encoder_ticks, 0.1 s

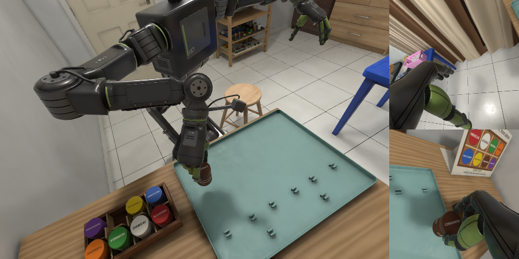R joints 114 72 -120 123 -120 98 -61, 405 -403 133, 0 1 -100, 34 -94 -1, 29, tips 15 16 124, 15 76 125, 6 44 66, -10 40 59, -21 40 53. L joints 70 70 -53 127 66 -86 52, 437 281 208, 0 0 -100, -100 0 0, 96, tips 15 12 123, 21 -106 124, 4 -106 125, -13 -107 122, -28 -104 102. Torso joints 382. Base. Camera 607 -566 570, -52 45 -73, 77 62 -17
3350,2872,681,3449,687,3164,1354,29,15,16,124,15,76,125,6,44,66,-10,40,59,-21,40,53,2843,2848,1449,3494,2799,1068,2635,96,15,12,123,21,-106,124,4,-106,125,-13,-107,122,-28,-104,102,382,0,0,2048

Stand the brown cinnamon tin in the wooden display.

3388,2991,692,3474,655,3178,1242,14,16,39,120,17,54,120,6,44,64,-10,41,57,-21,41,52,2843,2848,1449,3495,2799,1068,2635,96,15,12,123,21,-106,124,4,-106,125,-13,-107,122,-28,-104,102,382,0,0,2048
